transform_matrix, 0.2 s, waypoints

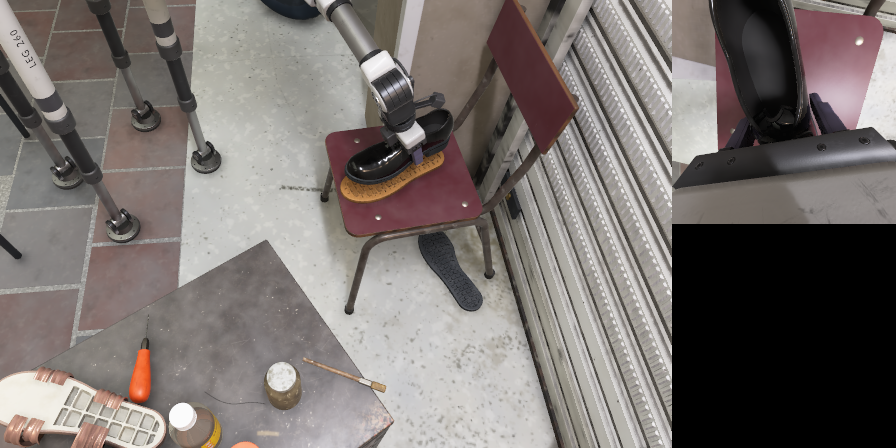R 755 305 454, 12 31 -94, 94 -35 0, 69. Camera 1094 -413 1388, -31 42 -86, 77 63 3
matrix: 0.325 0.938 0.119 0.755 0.885 -0.346 0.313 0.305 0.335 0.003 -0.942 0.454; gripper: 0.069

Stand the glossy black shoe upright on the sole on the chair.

matrix: 0.327 0.937 0.119 0.755 0.884 -0.348 0.311 0.305 0.333 0.004 -0.943 0.447; gripper: 0.059
